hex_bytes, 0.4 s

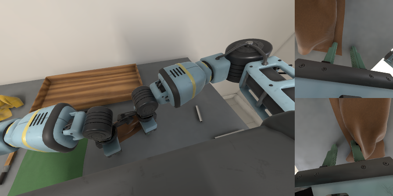R -11 483 206, -1 100 -1, -44 0 90, 37. L -130 485 131, 0 100 -1, 43 -1 -90, 36. Base. Head -14 52. Camera 499, 0 78 62, 100 0 0

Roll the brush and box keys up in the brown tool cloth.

8017FD80A800800800AA680280082E800800800AC2800800800800800
